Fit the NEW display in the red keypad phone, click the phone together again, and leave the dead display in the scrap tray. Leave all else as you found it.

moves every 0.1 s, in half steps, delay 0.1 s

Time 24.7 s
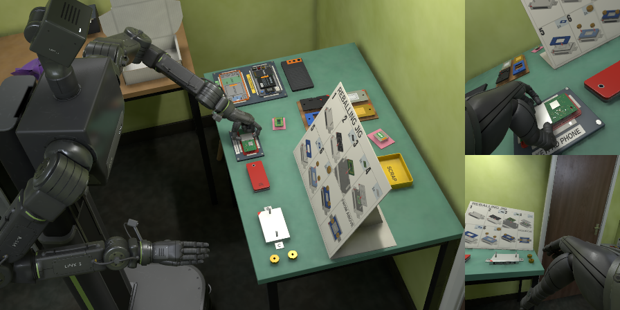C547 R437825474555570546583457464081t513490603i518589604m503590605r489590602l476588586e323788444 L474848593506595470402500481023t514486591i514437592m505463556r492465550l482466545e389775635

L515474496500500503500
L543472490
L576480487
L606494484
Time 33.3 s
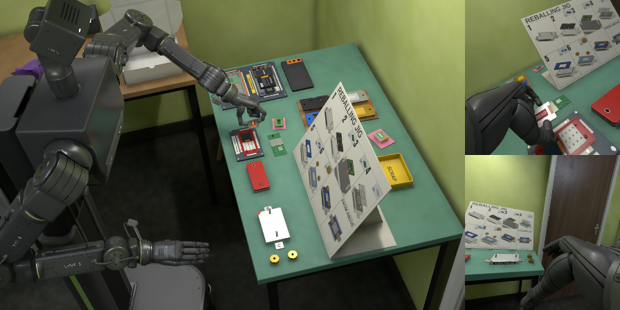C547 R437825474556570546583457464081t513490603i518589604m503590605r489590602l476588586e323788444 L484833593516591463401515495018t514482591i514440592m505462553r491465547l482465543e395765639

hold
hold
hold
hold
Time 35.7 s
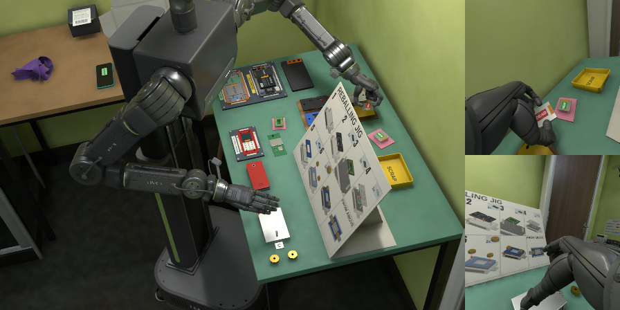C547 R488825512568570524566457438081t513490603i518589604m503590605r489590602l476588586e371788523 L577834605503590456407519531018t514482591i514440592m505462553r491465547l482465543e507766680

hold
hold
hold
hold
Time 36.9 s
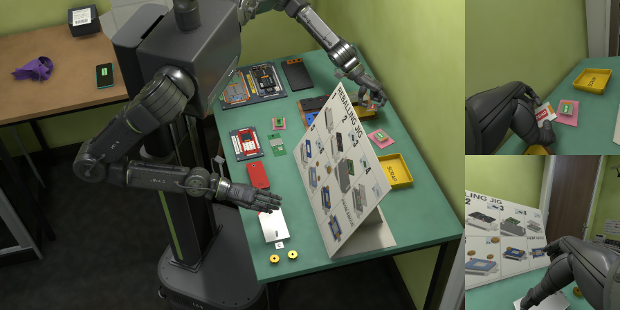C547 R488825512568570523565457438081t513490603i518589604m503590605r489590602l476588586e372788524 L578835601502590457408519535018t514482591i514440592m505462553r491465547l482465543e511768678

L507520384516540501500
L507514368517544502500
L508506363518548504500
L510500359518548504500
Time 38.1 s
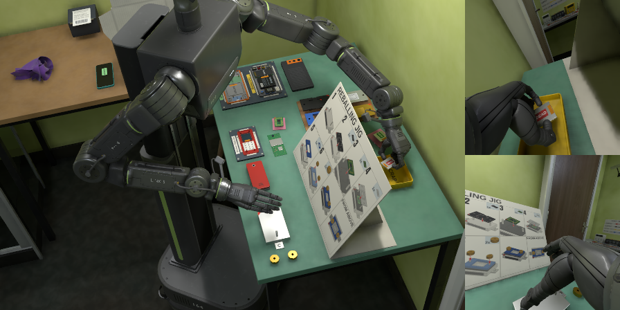C547 R489825512568570523565457438081t513490603i518589604m503590605r489590602l476588586e372788524 L582841548476596487448498585018t514482591i514440592m505462553r491465547l482465543e537778630

L499510498
hold
hold
hold
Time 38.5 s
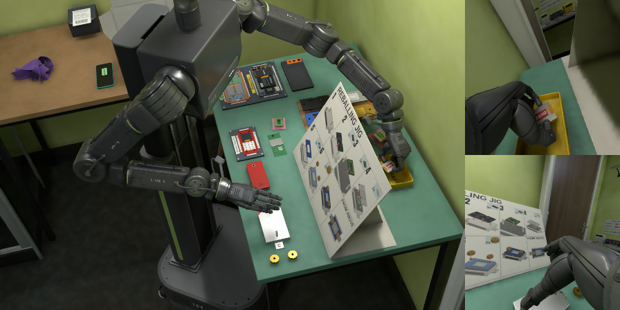C547 R489825512568570523565457438081t513490603i518589604m503590605r489590602l476588586e372788524 L582843547476596487448499586018t514482591i514440592m505462553r491465547l482465543e537779629

L500510503498500501500
L501522504
L500532503
L498538501
L498536501t500492497i501507498r500499500
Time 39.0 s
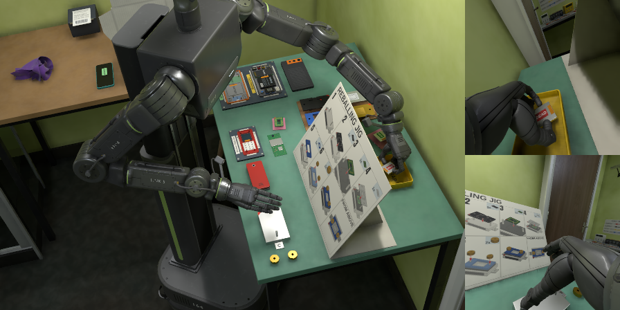C547 R489825512568570523565457438081t513490603i518589604m503590605r489590602l476588586e372788524 L582846548475596486448499586018t514482591i514440592m505462553r491465547l482465543e537780628

L498530501
L497520500500500500500
L498514501
hold
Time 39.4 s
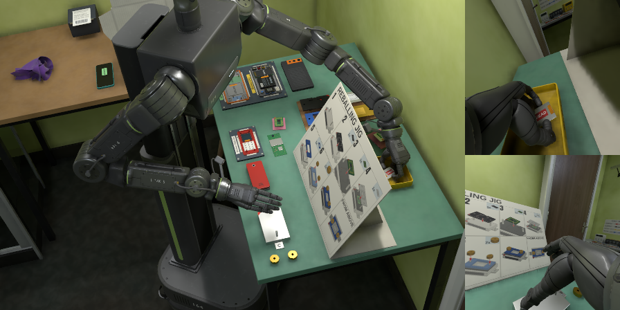C547 R489825512568570523565457438081t513490603i518589604m503590605r489590602l476588586e372788524 L582851548475596486448499586018t514482591i514440592m505462553r491464547l482465543e535783625

L500504500
hold
hold
hold
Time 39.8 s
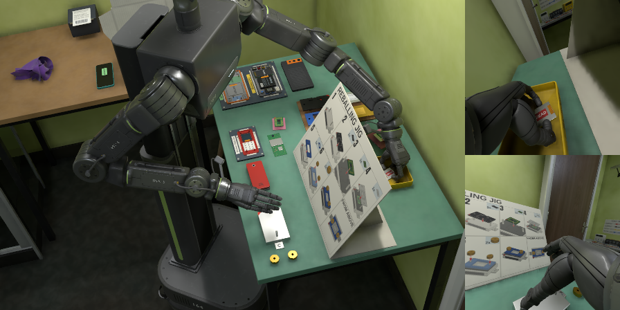C547 R489825512568569523565457438081t513490603i518589604m503590605r489590602l476588586e372788524 L582852548475596486448499586018t514482591i514440592m505462553r491464547l482465543e535783624

L497500500t500494498i501506499
Lt500498500i500502500
L498498501t500501500i500499500
Lt500502500i500498500
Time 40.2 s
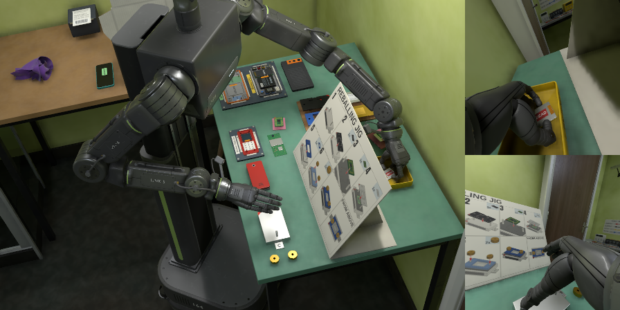C547 R489825512568570523565457438081t513490603i518589604m503590605r489590602l476588586e372788524 L582852548475596486448499586019t514482591i514440592m505462553r491464547l482465543e535783625

Lt500502500i500497500
Lt499504500i499495500m500500502r500500501l500500501
Lt499503500i499497500m500501505r500500503l500501503
Lm500500505r500503504l501502505
L497492500m500500505r500502505l500501503
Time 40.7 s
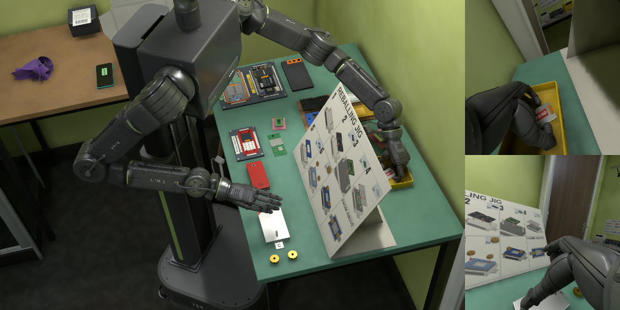C547 R489825512568570523565457438081t513490603i518589604m503590605r489590602l476588586e372788524 L582852548475596486448499586024t513486591i513436592m505463557r491464549l481466545e535783625

L497484500m500500504r500500503
L497472500m500501503r500500503l500500501
L500462503500498500500t500501500i500498500
L500456507498490501500m500500501r500500502l501500501
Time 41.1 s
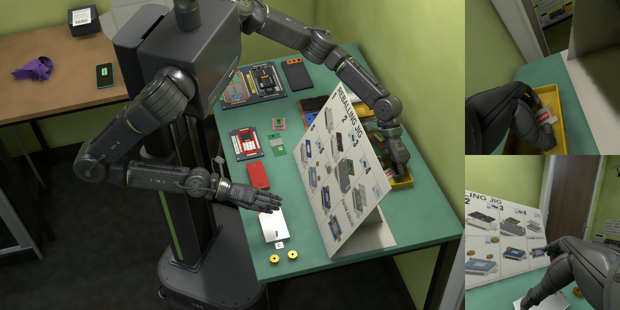C547 R489825512568570523565457438081t513490603i518589604m503590605r489590602l476588586e372788524 L582848548475596486448499585025t513487591i513435592m505464562r491466554l481467548e536782627

L502456516497480502500l501500501e507478542
L504462532494464505500r500500501l500500501e502478562
L507466548492450506500l500500501e493480573
L509474564492438509500l500500501
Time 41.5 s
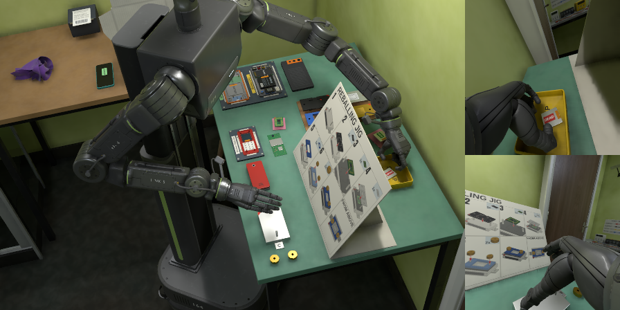C547 R489825512568570523565457438081t513490603i518589604m503590605r489590602l476588586e372788524 L583842551476595481437499578026t513487591i513434592m505463562r491466555l482467549e537779632

L510480573492432509500
L511488577491430512500
L510492578493430510500
L510498578496430508500
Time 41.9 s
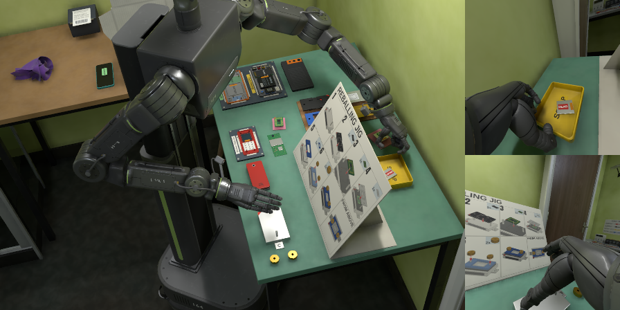C547 R489825512568570523565457438081t513490603i518589604m503590605r489590602l476588586e372788524 L585839564481593467411498545026t513487591i513434592m505463562r492466555l482467549e532778648

L508500580499430506500
L508502580502430503500
L507502578507432502500
L505504579509432498500
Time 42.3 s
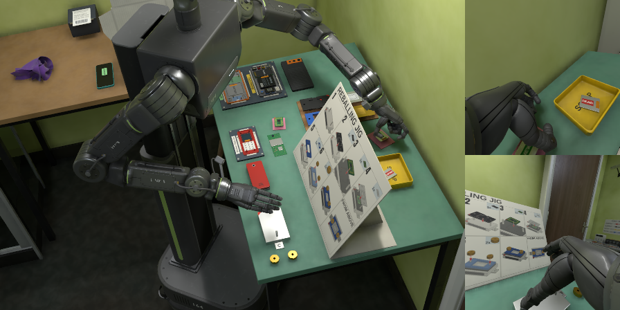C547 R489825512568570523565457438081t513490603i518589604m503590605r489590602l476588586e372788524 L587840576492592463400495507026t513487591i513434592m505463562r492466555l482467549e525781655

L504506578510432497500
L500508573512432496500
L500508566511436494500e484516502
L498508557509448495500
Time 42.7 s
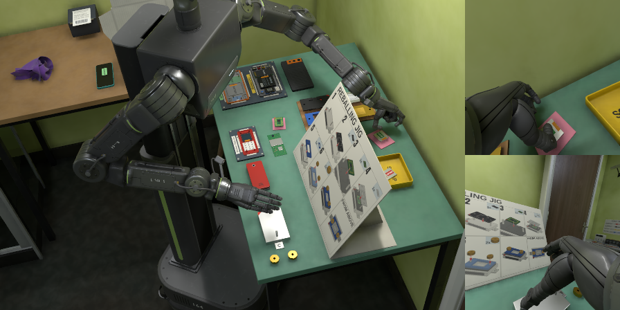C547 R489825512568570523565457438081t513490603i518589604m503590605r489590602l476588586e372788524 L588841588506594467404497474026t513487591i513434592m505463562r492466555l482467549e522783658

L497508542508460497500
L492514516504476499500
L487520493
L487520480
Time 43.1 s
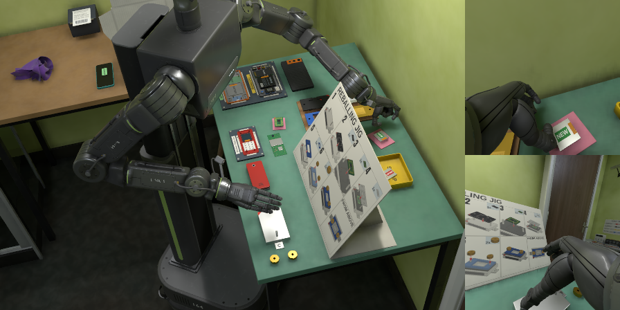C547 R489825512568570523565457438081t513490603i518589604m503590605r489590602l476588586e372788524 L588843594514595472412499453026t513487591i513434592m505463562r492466555l482467549e520785657

L487518477
L491512482
hold
L496504495
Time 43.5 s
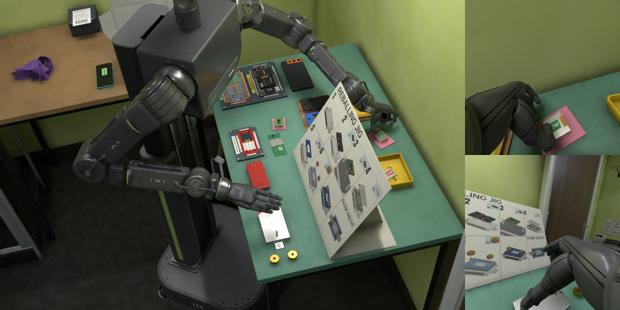C547 R489825512568570523565457438081t513490603i518589604m503590605r489590602l476588586e372788524 L586846590514595472412499453026t513487591i513434592m505463562r492466555l482467549e519788654

hold
L497500500
hold
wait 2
L492504486
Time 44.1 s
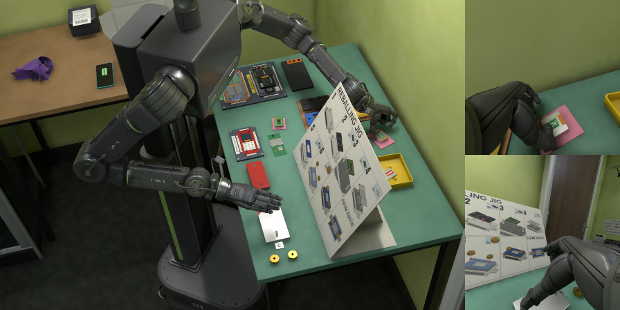C547 R489825512568570523565457438081t513490603i518589604m503590605r489590602l476588586e372788524 L586846590514595473412499453026t513487591i513434592m505463562r492466555l482467549e519788654

L486508475500500497500
L482512473
L485514481
L490514490
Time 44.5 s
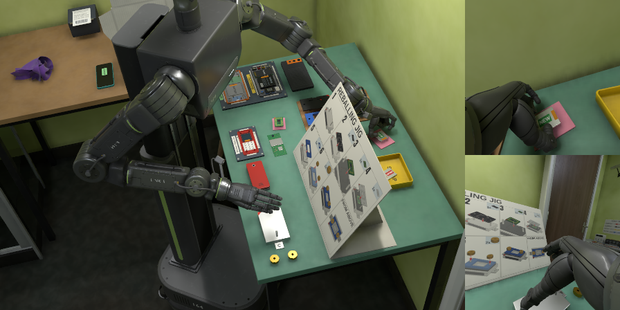C547 R489825512568570523565457438081t513490603i518589604m503590605r489590602l476588586e372788524 L584848587515595473412500453026t513487591i513434592m505463562r492466555l482467549e519790651

L494512495
L496510498
hold
hold
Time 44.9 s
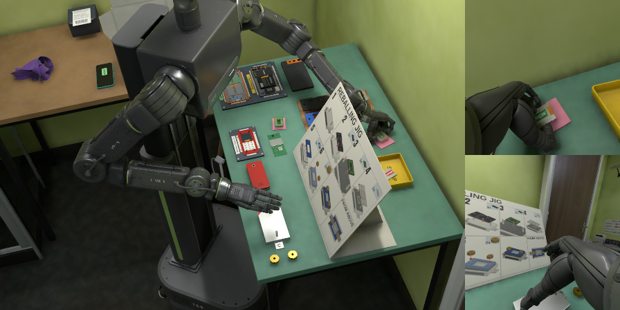C547 R489825512568570523565457438081t513490603i518589604m503590605r489590602l476588586e372788524 L583850586515595473412500453026t513487591i513434592m505463562r492466555l482467549e518791651

hold
L498500501t500497500i500503500
Lt501492500i501509500
Lt500495500i500502499
Lt500497499i500503499m500500499r500500499
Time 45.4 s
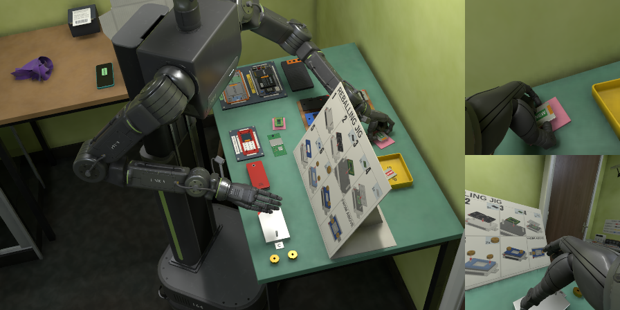C547 R489825512568570523565457438081t513490603i518589604m503590605r489590602l476588586e372788524 L583850586515595473412500453018t514482591i514439592m505463562r492466555l482467549e518791651

Lt500501500i500504500m500500501r500500501
Lt501500500m500500501r500500501
Lt500501500i500501500
Lt500497499i500502499m500500499r500500499
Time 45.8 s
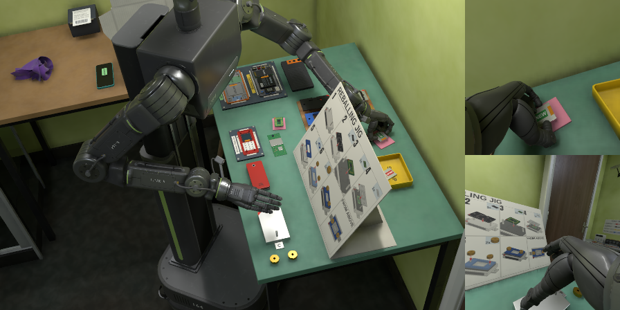C547 R489825512568570523565457438081t513490603i518589604m503590605r489590602l476588586e372788524 L583850586515595473412500453018t514483591i514441592m505463563r492466556l482467549e518791651

Lt500494498i501504498m500500497r500500497l501500498
Lt500494498i501505498
Lt500492498i501508498m500500497r500500497
Li501508497m500500497l500500498
Lr500500498
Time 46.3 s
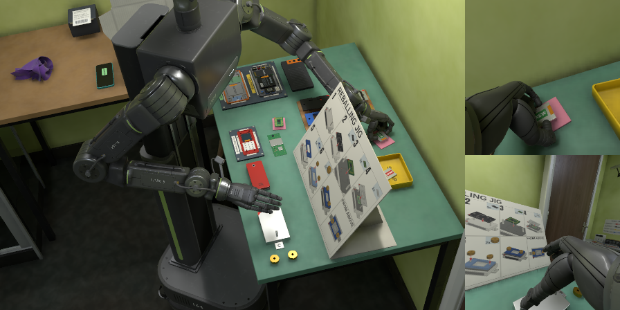C547 R489825512568570523565457438081t513490603i518589604m503590605r489590602l476588586e372788524 L583850586515595473412500453018t514482591i514440592m505463560r492466553l482467548e518791651

Lm500500497r500500498l500500498
hold
Lm500500497r500500498l500499498
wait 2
L497496500m500499498r500499498l500499499
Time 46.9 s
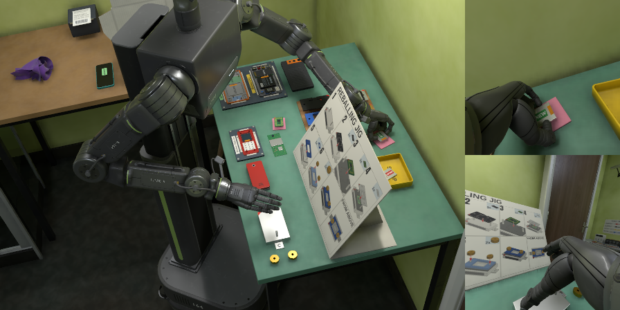C547 R489825512568570523565457438081t513490603i518589604m503590605r489590602l476588586e372788524 L583850586515595473412500453018t514482591i514441592m505463554r492467549l482466544e518791651

L498494501
L501490502
L505486506
L510480513
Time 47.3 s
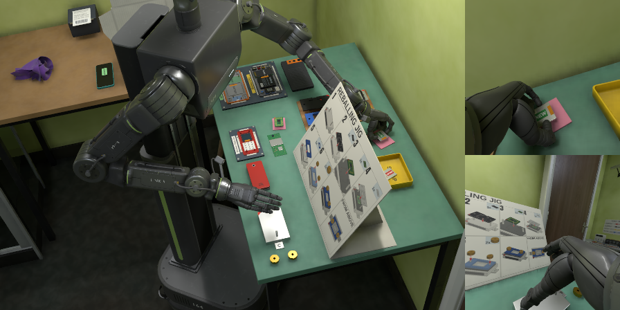C547 R489825512568570523565457438081t513490603i518589604m503590605r489590602l476588586e372788524 L584849587515595473412500453018t514482591i514441592m505462553r492466548l482465543e518791651

L512476526
L512472541
L506470561e500462553
L498466580
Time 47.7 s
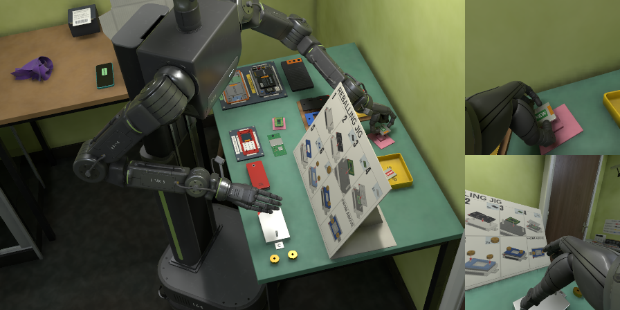C547 R489825512568570523565457438081t513490603i518589604m503590605r489590602l476588586e372788524 L586845593515595473412500453018t514482591i514441592m505462553r492466548l482465543e518787656

L493458576502500496500
L491444555506502488500
L489432539509504478500r500499499
L488422537514504469500
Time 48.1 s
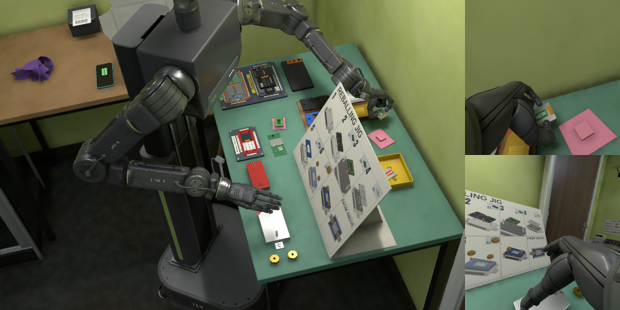C547 R489825512568570523565457438081t513490603i518589604m503590605r489590602l476588586e372788524 L585838603519595474412505453018t514482591i514441592m505462553r492466548l482465543e517781665

L485426552518504464500
L482438569518504461500
L479454584518506461500
L478468593517506459500
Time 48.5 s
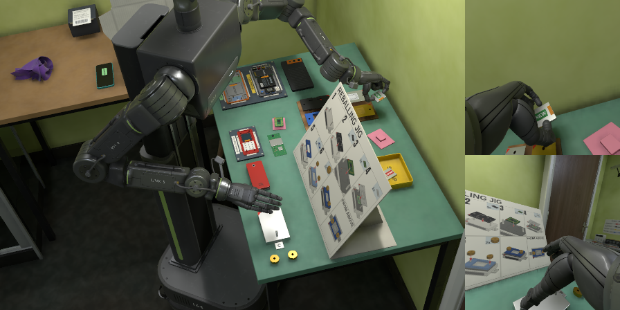C547 R489825512568569523565457438081t513490603i518589604m503590605r489590602l476588586e372788524 L583827612537591482414526457018t514482591i514441592m505462552r492465547l482465543e514773673

L478480590516506462500
L479490581514506466500
L485494559512504476500
L491498535
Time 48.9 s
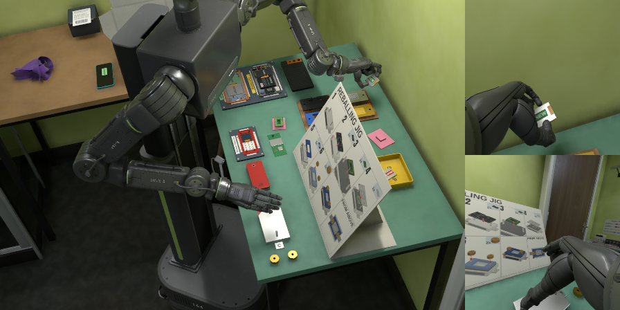C547 R489825512568569523565457438081t513490603i518589604m503590605r489590602l476588586e372788524 L581823627554583488420547463018t514482591i514441592m505462552r492465547l482465543e509762682

hold
hold
L497498500502500499500
hold
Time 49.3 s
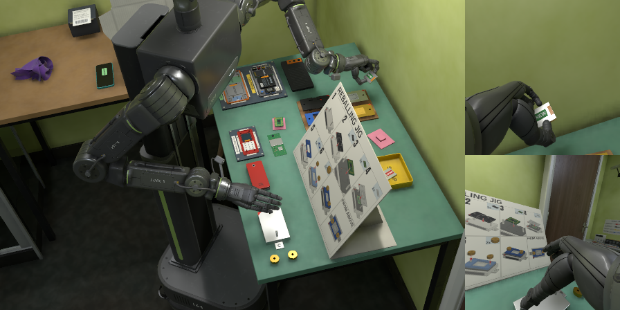C547 R489825512568570523565457438081t513490603i518589604m503590605r489590602l476588586e372788524 L580823630557581489422551464018t514482591i514441592m505462552r492465547l482465543e509760683

hold
L499500498
B497496502
B493489505
B488482508
